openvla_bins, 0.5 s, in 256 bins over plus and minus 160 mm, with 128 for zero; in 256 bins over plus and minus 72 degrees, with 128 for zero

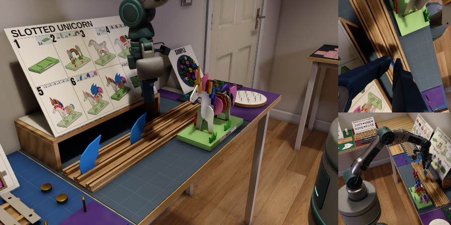R -61 -44 858, 9 90 43, 25 40 -88, 11. Base. Camera 471, 0 -91 -41

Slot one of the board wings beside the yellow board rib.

112 150 129 124 68 109 31 128 128 128
